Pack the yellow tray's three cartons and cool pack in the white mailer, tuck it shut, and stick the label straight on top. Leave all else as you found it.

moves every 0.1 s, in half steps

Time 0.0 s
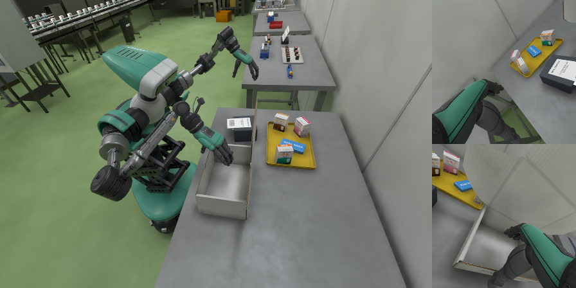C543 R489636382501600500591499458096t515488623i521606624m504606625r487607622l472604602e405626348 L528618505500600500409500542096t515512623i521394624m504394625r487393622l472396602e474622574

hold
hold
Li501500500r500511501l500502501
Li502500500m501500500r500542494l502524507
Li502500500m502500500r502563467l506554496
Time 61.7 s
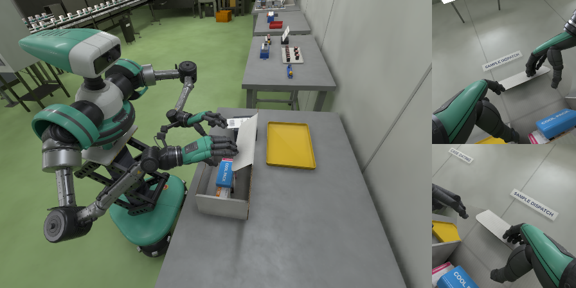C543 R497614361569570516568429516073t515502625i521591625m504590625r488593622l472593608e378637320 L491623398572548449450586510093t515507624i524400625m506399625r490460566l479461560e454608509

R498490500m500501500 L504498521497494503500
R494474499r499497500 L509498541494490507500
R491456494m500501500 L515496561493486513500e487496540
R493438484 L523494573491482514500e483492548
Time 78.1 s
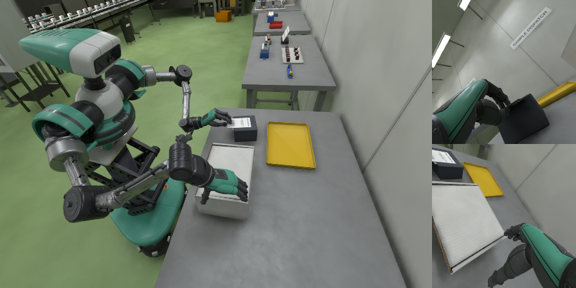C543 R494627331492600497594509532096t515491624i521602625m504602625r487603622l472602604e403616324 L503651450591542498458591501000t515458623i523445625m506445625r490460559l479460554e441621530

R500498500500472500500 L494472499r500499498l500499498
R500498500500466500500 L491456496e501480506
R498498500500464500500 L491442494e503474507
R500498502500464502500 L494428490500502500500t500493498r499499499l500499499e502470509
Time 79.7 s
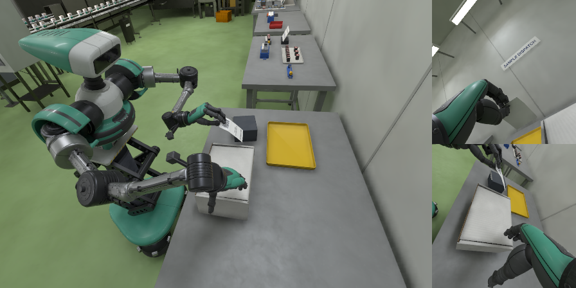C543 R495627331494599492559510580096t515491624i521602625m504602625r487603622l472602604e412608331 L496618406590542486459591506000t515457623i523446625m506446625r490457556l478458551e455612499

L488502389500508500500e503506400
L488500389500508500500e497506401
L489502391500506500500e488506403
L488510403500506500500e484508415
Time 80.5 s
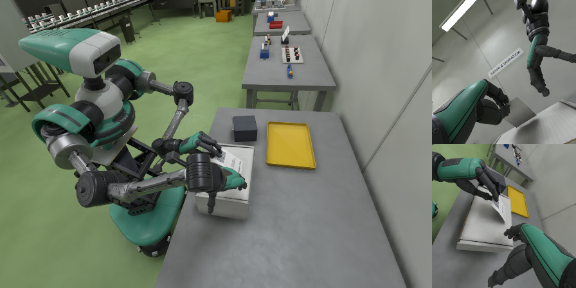C543 R494627331494599492559510580096t515491624i521602625m504602625r487603622l472602604e412609331 L490626371589542481459591509000t515457623i523446625m506446625r490457556l478458551e451617467

L483550502500502500500
L487536505
L491522504
L496510501t499493498i500504499
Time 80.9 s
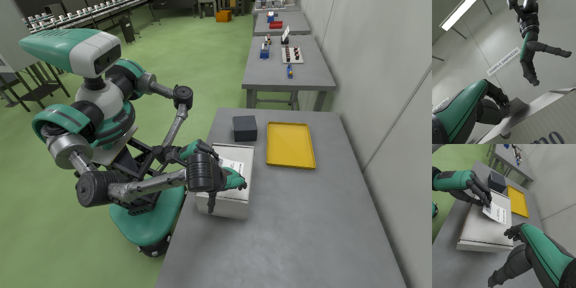C543 R494627331494599492559510580096t515491624i521602625m504602625r487603622l472602604e412609331 L487634371589542480459591509000t515457623i523446625m506446625r490457556l478458551e450622467

hold
hold
Lt499493497i499505498m500506497
hold
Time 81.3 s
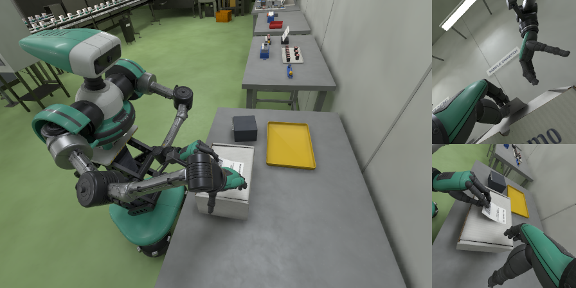C543 R494627331494599492559510580096t515491624i521602625m504602625r487603622l472602604e412609331 L487635371588542480459591509000t515457624i524446625m506446625r490457556l478458551e450622466

hold
hold
L498498502
hold
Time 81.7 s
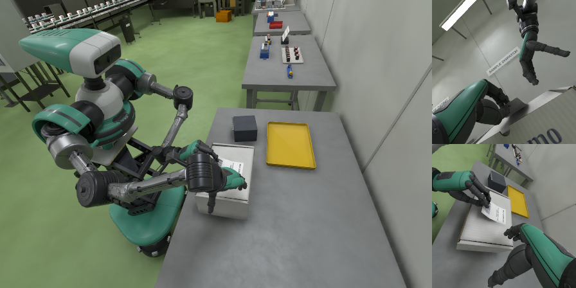C543 R495627331494599492559510580096t515491624i521602625m504602625r487603622l472602604e412609331 L487634371588542480459591509000t515458623i524446625m506446625r490457556l478458551e450622467

hold
hold
R501502513
R502504527
R506510546
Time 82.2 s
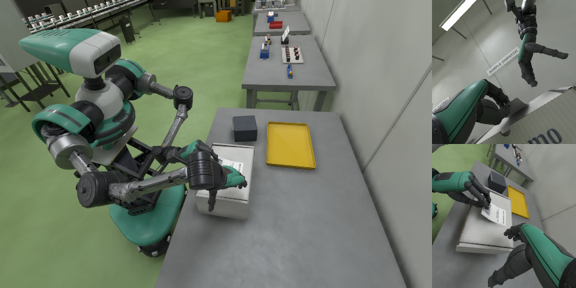C543 R495627334494599492559510580096t515491624i521602625m504602625r487603622l472602604e412610331 L487634371588542480459591509000t515458623i524446625m506446625r490457556l478458551e450622467

R509512563500502500500
R510516574
R512520576e506518511
R513524564
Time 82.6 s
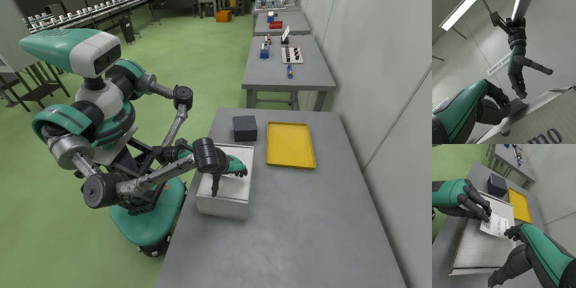C543 R497631348494599491560511579096t515491624i521602625m504602625r487603622l472602604e413614333 L487634371588542480459591509000t515458623i524446625m506446625r490457556l478458551e450622467

R510524549
R505522532
R502520517
R501512506
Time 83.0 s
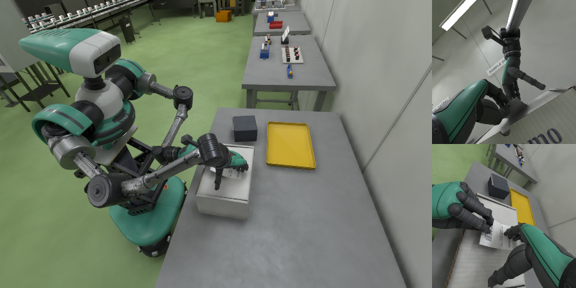C543 R499635355494599492560510579095t515491624i521602625m504601625r487603622l472602604e414617335 L487634371588542480459591509000t515458623i524446625m506446625r490457556l478458551e450622467

R500510502
hold
Rm500502500
hold
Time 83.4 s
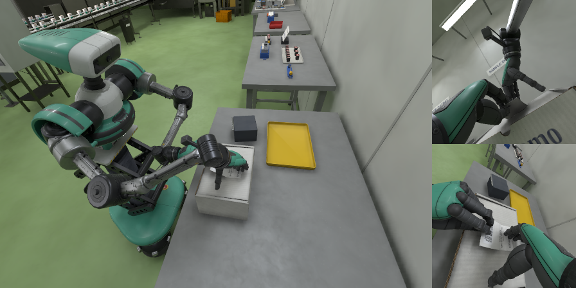C543 R499636356495600492560509579095t515491624i521602625m504601625r487603622l472602604e413618335 L487634371588542480459591509000t515458623i524446625m506446625r490457556l478458551e450622467

Rm500503501
Lt500494498i499503499m499504498
Rm500504501 Lt500498500i500501500m500502500
L498498502t500501500i500499500m500499500
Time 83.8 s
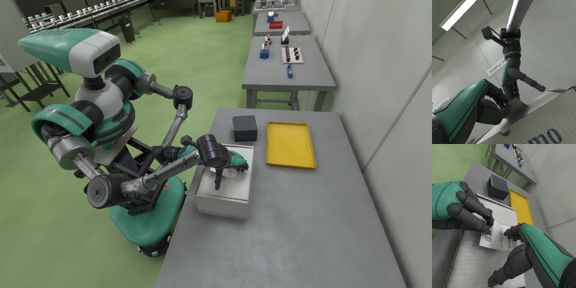C543 R499636356495600492560509579095t515491624i521602625m504601625r487603622l472602604e413618335 L487634371588542480459591509000t515458624i524446625m506446625r490457556l478458551e450622467

Lt500501500i500499500m500499500
Rm500505500 L500500500t500502500i500498500m500498500
Lt500502500i500497500m500497500
Lt500506500i500494500m500494500r500501501l500501501
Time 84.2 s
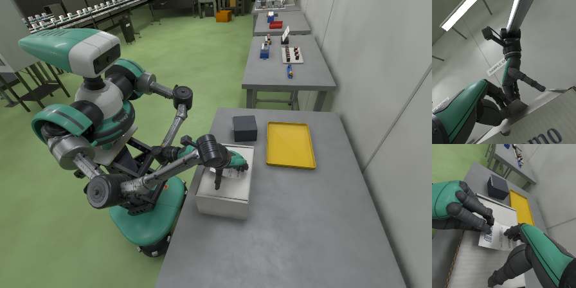C543 R499636356495600492560509579095t515491624i521602625m504601625r487603622l472602604e413618335 L486634371589542480459591509003t515462624i524443625m506443625r490457556l478458551e450622467

L500500500t500508500i500494500m500494500r500501502
Rm500506500 Lt500508500r500502506l501502505
Lt500506500m500498500r500501504l500501504
Lt500504500
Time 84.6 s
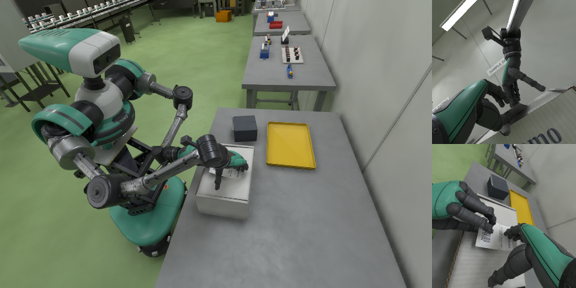C543 R499636356495600492560509579095t515491624i521602625m504601625r487603622l472602604e413618335 L487634371589542480459591509018t515471624i524438625m506438625r490459561l478460555e450622467

L498500502r500500502l501501503
Rm499507500 L496500501
L494498501t500499499r500500502l501501503
R500510498 L491498502r500500502
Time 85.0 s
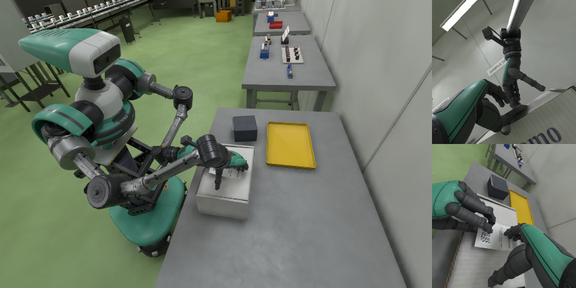C543 R499636356495600493560509579096t515491624i521602625m504602625r487603622l472602604e413618335 L486634371589542480459591509019t515473624i524438625m506438625r490459563l479461558e450622467

L489498502t500497499r500500502
L487498501t500497500r500500502
L487496501t499496500e503494497
L487496501r500501501e502492498
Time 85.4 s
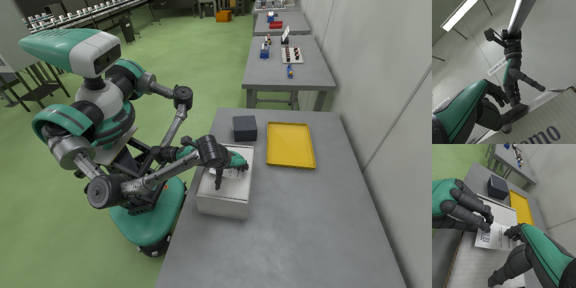C543 R499636356496600493560508580096t515491624i521602625m504603625r487603622l472602604e413618335 L484634372589542480459591509016t515470624i524438625m506438625r490459565l479462559e450622467

L489498502
L498500502
hold
Rm500503500
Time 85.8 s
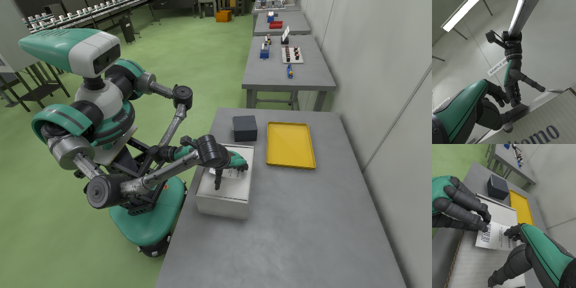C543 R499636356496600493560509579096t515491624i521602625m504604625r487603622l472602604e413618335 L483634372589542480459591509015t515468624i524438625m506438625r490460566l479462559e450622466

hold
Rm500503500
hold
Rm500502500
hold
L504502499
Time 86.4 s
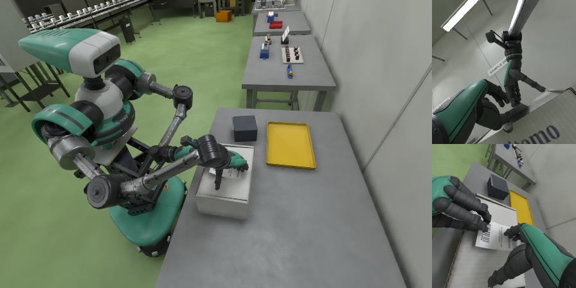C543 R499636356495600493560509579096t515491624i521602625m504603625r487603622l472602604e413618335 L483634372589542480459591509015t515468624i524438625m506438625r490460566l479462559e450622466

hold
Rm500502500
L500500500
Rm500501500
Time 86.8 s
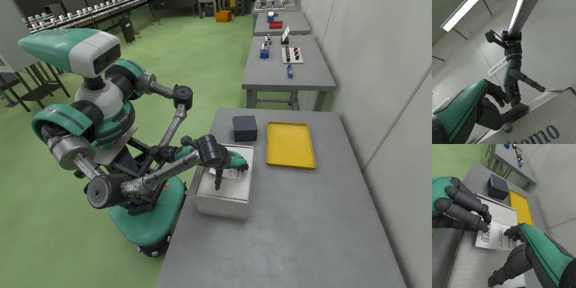C543 R499636356495600493560509579096t515491624i521602625m504603625r487603622l472602604e413618335 L484634372588542480459591509015t515468624i524438625m506438625r490460566l479462559e450622466

R498504500m500501501 L500500502
R496498499 L495498503
R485492503 L490494510t500506500i500494500m500494500
R468486507m501500500 L485490521t500507500i500493500m500493500
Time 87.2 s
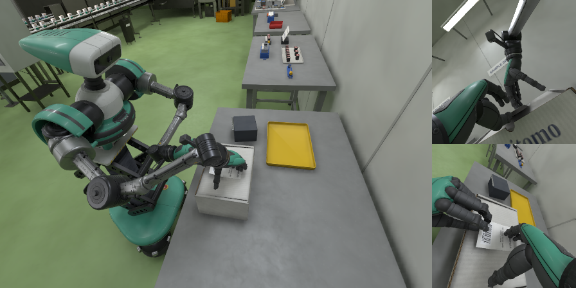C543 R497635356494600492560510579096t515491624i521602625m504605626r487603622l472602604e413618334 L482634373588542480459591509021t515471624i524435625m506435625r490460566l479462559e450622467

R446484511m501498500 L482486537i500494500
R430488513m500498500 L481482549
R431496514 L485484550e509504543
R448500511 L489488539e504512536
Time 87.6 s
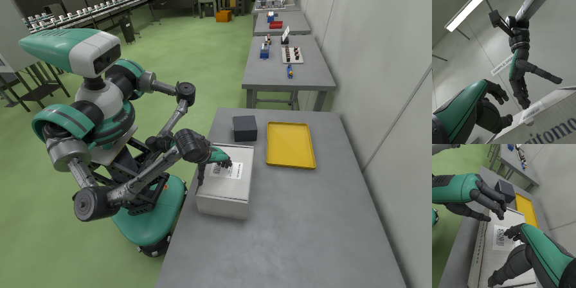C543 R484633359494599491560510579096t515491624i521602625m504603626r487603622l472602604e405622328 L479630383588542479459591509029t515475624i524431625m506431625r490460566l479462559e452621475

R470502508 L495494523e500514520
hold
hold
hold
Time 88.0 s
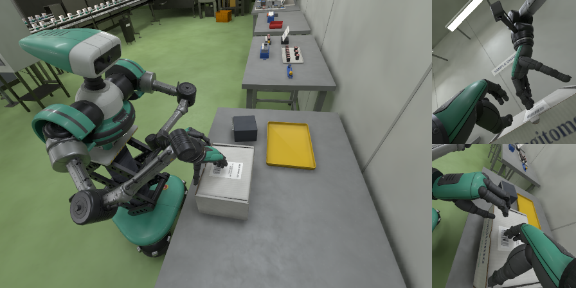C543 R481633360494599492560510579096t515491624i521602625m504603626r487603622l472602604e402623326 L478630385588542480459591509029t515475624i524431625m506431625r490460566l479462559e452623478

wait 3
L498498500
hold
hold
L500500502
hold
R498500500 L499500504t500503500i500497500m500497500
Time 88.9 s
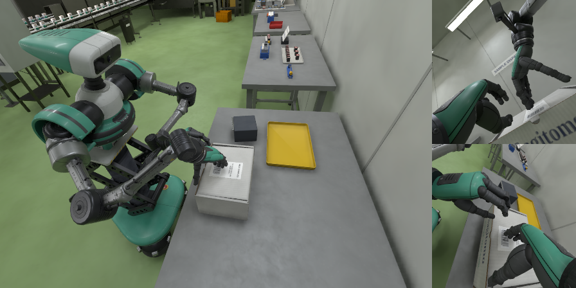C543 R482633360494599492560510579096t515491624i521602625m504603626r487603622l472602604e402623326 L478630385588542480459591509029t515475624i524431625m506431625r490460566l479462559e452623478

R494506501 L503498515t500509500i500492500m500491500
R492512500 L507494532502500502500t500510500i500491500m500490500
R493516503 L511492554501502504500
R497518503 L515490571503502507500e508484577
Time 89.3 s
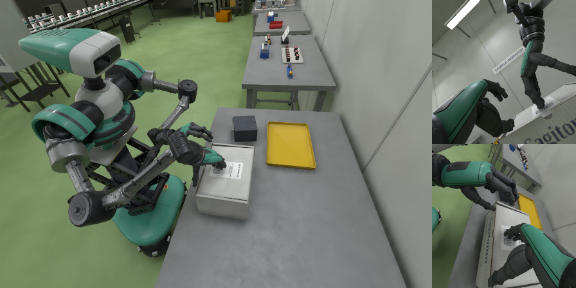C543 R480636360494599492560510579096t515491624i521602625m504603626r487603622l472602604e401625326 L480629393587544479457590510049t515485624i524422625m506421625r490460566l479462559e453623485

R498512502 L517488580503502507500e505480587
R500506498 L517488580503502507500e499480590
R509492496 L516492575503502507500e494484585
R522480495 L516490565501502504500e490482576
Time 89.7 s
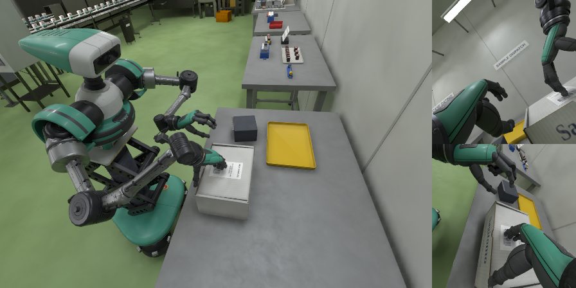C543 R481635360494600492560510579096t515491624i521602625m504602625r487603622l472602604e401625326 L483627409585549479453587513050t515486624i524421625m506420625r490460566l479462559e453618503

R539486492 L514494550501500504500e490486557
R547498490 L509492535
R534512493 L502496517
R515518497 L501498506500500500500
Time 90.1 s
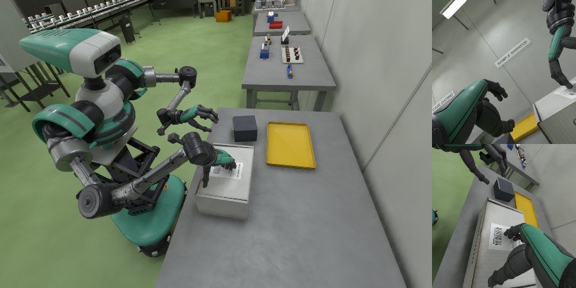C543 R489636358493599492560510579096t515491624i521602625m504602625r487603622l472602604e407622330 L485626415584550479452587513050t515486624i524421625m506420625r490460566l479462559e451616512

R504514499
R501506496
R511492496
R524480493
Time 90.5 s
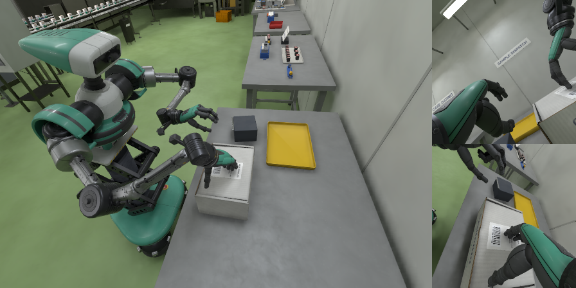C543 R491635358494600492560510579096t515491624i521602625m504602625r487603622l472602604e408622330 L485626415584550479452587513050t515486624i524421625m506420625r490460566l479462559e451616513

R539484492
R545498491
R534514495
R515518497
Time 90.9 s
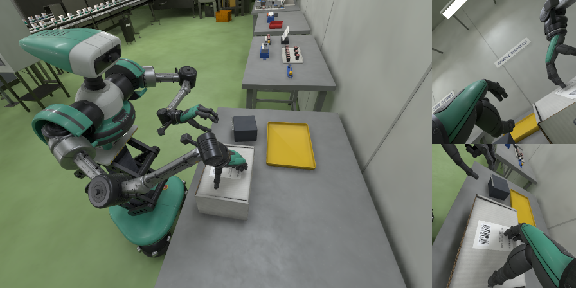C543 R499635356494599492560510579096t515491624i521602625m504602625r487603622l472602604e414618335 L485626416584550479452587513050t515486624i524421625m506420625r490460566l479462559e451616513

R503514497
R498508498
R487508501
R474508505
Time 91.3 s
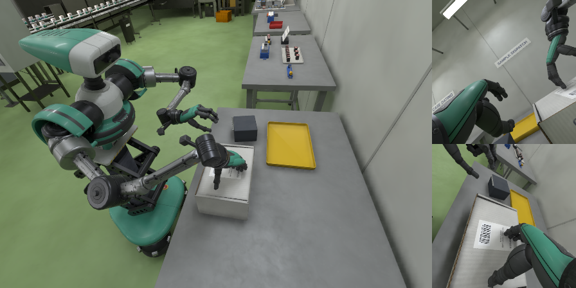C543 R497636356495600492560509579096t515491624i521602625m503603625r487603622l472602604e413619335 L485626415584550479452587513050t515486624i524421625m506420625r490460566l479462559e451616513

R459508507e471514475
R451508510
R446508511m502498501
R446508511m502497501
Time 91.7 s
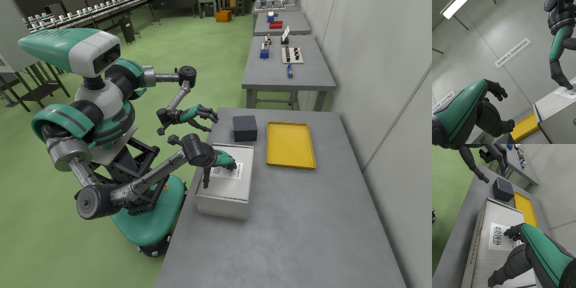C543 R488636358495600492560509579096t515491624i521602625m503604625r487603622l472602604e406622329 L485626415584550479452587513050t515486624i524421625m506420625r490460566l479462559e451616513

R449508509
R453508508
R466508507m502496501
R479504504
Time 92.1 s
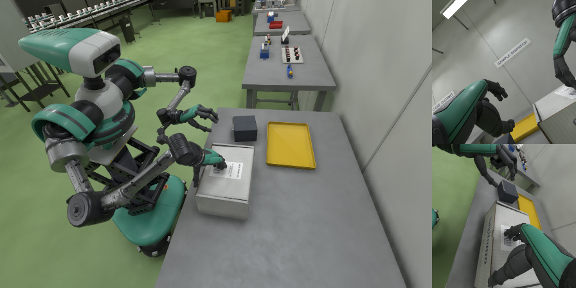C543 R480636360496600492560509579096t515491624i521602625m504603625r487603622l472602604e400625325 L485626415584550479452587513050t515486624i524421625m506420625r490460566l479462559e451616513

R487490501
R490472498
R484452480m500499500
R472444459m499501499
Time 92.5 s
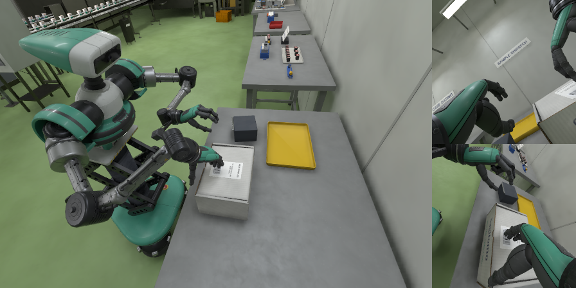C543 R478630357494599492560510579095t515491624i521602625m505600626r487603622l472602604e400623324 L485626415584550479452587513050t515486624i524421625m506420625r490460566l479462559e451616513

R462444438m499502499
R457450425
R463460416
R473468418
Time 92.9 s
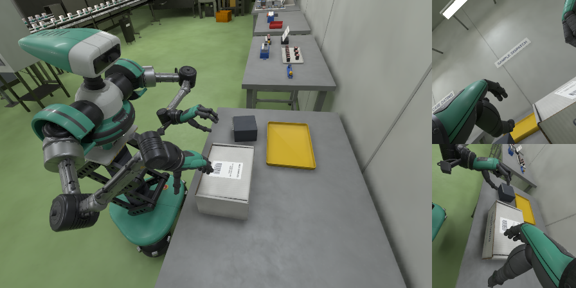C543 R470620341494600492560510579096t515491624i521602625m504602625r487603622l472602604e394618319 L485626415584550479452587513050t515486624i524421625m506420625r490460566l479462559e451616513

R482480435
R489488457e485478486 L500500500
R495494476
hold
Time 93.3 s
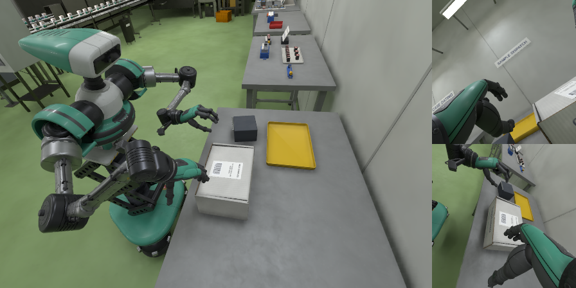C543 R467618333494599492560510579096t515491624i521602625m504602625r487603622l472602604e391614317 L485626415584550479452587513050t515486624i524421625m506420625r490460566l479462559e451616513

hold
hold
hold
hold
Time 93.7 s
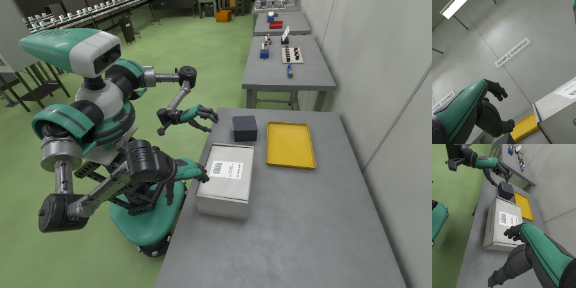C543 R467618333494599492560510579096t515491624i521602625m504602625r487603622l472602604e391614317 L485626415584550479452587513050t515486624i524421625m506420625r490460566l479462559e451616513

hold
hold
hold
